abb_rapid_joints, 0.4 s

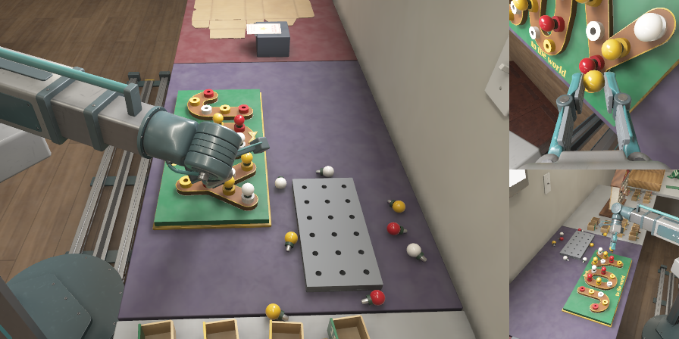R joints 70 87 57 57 33 -106 -45, 335 -426 870, 38 49 -79, -23 -77 -59, 24. Torso joints 593. Base. Camera -62 -899 1457, 54 49 -69, 67 -74 0
MoveAbsJ [69.7,86.6,56.9,56.9,33.1,-106.3,-44.8], vmax, fine, tool0;
g_MoveTo 23.9;
Set_torso [592.9];
Set_base [0.0,0.0,0.0];

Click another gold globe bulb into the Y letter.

MoveAbsJ [67.9,84.8,20.1,20.1,31.4,-103.4,-63.6], vmax, fine, tool0;
g_MoveTo 0.2;
Set_base [0.1,0.1,0.0];
